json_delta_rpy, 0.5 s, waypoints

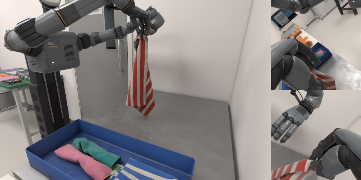R 649 82 1285, 10 32 -94, 28 90 34, 0, tips 17 43 121, 24 56 124, 6 56 123, -13 51 121. L 562 238 1204, -10 -17 -98, 23 96 -19, 36, tips 16 -21 124, 26 -73 124, 6 -73 124, -15 -73 121. Base. Camera 1004 -626 1260, -46 83 -32, 88 48 0

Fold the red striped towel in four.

{"right": {"position": {"x": 0.2, "y": 0.1, "z": 0.1}, "thumb": {"thumb_x": 2.4, "thumb_y": 15.7, "thumb_z": -7.0}, "index": {"index_x": -1.0, "index_y": -12.8, "index_z": -5.2}, "middle": {"middle_x": 0.0, "middle_y": -4.3, "middle_z": -2.0}, "ring": {"ring_x": -0.1, "ring_y": -0.1, "ring_z": 0.0}}, "left": {"position": {"x": -1.0, "y": 29.2, "z": 4.0}, "rotation": {"roll": 1.4, "pitch": 6.5, "yaw": 11.4}, "grip": 0.38, "thumb": {"thumb_x": 0.1, "thumb_y": 0.7, "thumb_z": 0.0}, "index": {"index_x": -0.3, "index_y": -0.1, "index_z": 0.0}, "middle": {"middle_x": 0.0, "middle_y": -0.1, "middle_z": 0.0}, "ring": {"ring_x": 0.2, "ring_y": -0.3, "ring_z": 0.0}}, "base": {"forward": -0.2, "left": 0.0, "turn_left": 0.0}}
